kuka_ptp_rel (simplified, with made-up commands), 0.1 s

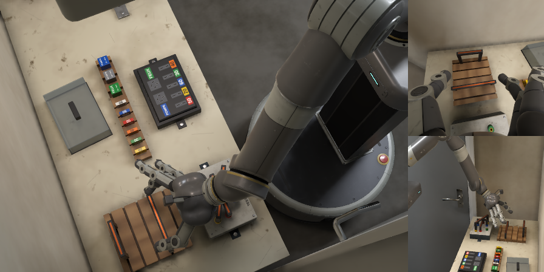R joints -18 46 4 112 64 -37 72, 710 141 143, 70 -15 -70, -21 -98 0, 108, tips 0 -69 177, 30 120 161, 0 62 179, -30 122 159. Torso joints 941. Camera 691 348 1256, -13 -29 -95, -91 41 0

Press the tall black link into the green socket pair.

PTP_REL {A1 1.91, A2 1.30, A3 0.30, A4 -3.28, A5 -3.94, A6 3.50, A7 -2.14}
GRIP(115.7)
